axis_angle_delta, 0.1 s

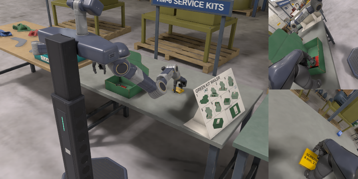R 681 -257 15, 0 0 -100, 99 -14 0, 43, tips 15 7 125, 15 87 126, 6 43 74, -10 40 66, -21 39 59. L 343 220 142, 3 -8 -100, -34 94 -9, 39, tips 15 -10 124, 15 -83 126, 6 -44 74, -10 -40 66, -21 -39 60. Base. Camera -846 -1068 965, 68 55 -49, 63 -78 0

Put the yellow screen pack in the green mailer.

right position: 0.0 0.0 0.0; gripper: 4.1; thumb: 0.0 0.3 0.0; index: 0.0 -0.2 0.0; middle: 0.0 0.0 0.1; little: 0.0 0.0 0.0
left position: 0.0 0.0 0.0; gripper: 3.9; thumb: 0.0 0.0 0.0; index: 0.0 0.0 0.0; middle: 0.0 0.0 0.0; ring: 0.0 0.0 0.0; little: 0.0 0.0 0.0
